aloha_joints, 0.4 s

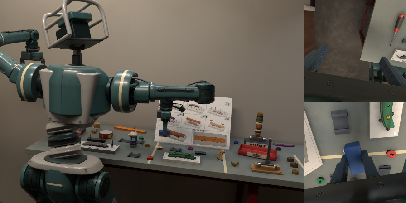R joints 105 81 -116 125 -94 80 -56, 342 -341 906, 0 0 -100, -98 -18 0, 29. L joints -3 119 17 99 121 -97 16, 368 430 1155, 0 0 -100, 0 -100 0, 110. Torso joints 384. Base. Camera -1151 -572 1388, 96 20 -21, 21 -98 5
[-0.058, 2.085, 0.302, 1.720, 2.118, -1.699, 0.281, 1.00, 1.838, 1.414, -2.019, 2.190, -1.648, 1.393, -0.975, 0.27, 0.384, 0.000, 0.000, 0.000]

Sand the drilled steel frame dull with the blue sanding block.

[-0.058, 2.085, 0.302, 1.720, 2.118, -1.698, 0.281, 1.00, 1.851, 1.254, -1.943, 2.293, -1.579, 1.431, -0.988, 0.18, 0.384, 0.000, 0.000, 0.000]
